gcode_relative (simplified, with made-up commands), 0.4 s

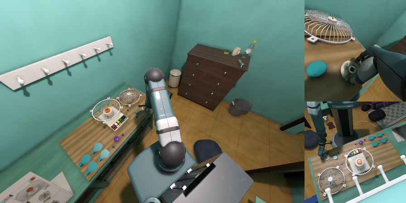R 578 -153 815, 14 18 -97, 81 -59 0, 34, tips 15 13 125, 15 81 126, 6 43 72. Base. Camera 5 131 1666, 54 -35 -77, -54 -84 0

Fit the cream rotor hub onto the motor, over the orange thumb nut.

G91 G1 X0.1 Y1.4 Z-0.1 A-10.4 B6.9 C16.6 S17.9
M100 (thumb) 0.3 0.6 -0.9
M100 (index) -0.2 -1.4 0.1
M100 (middle) 0.0 0.1 -2.3
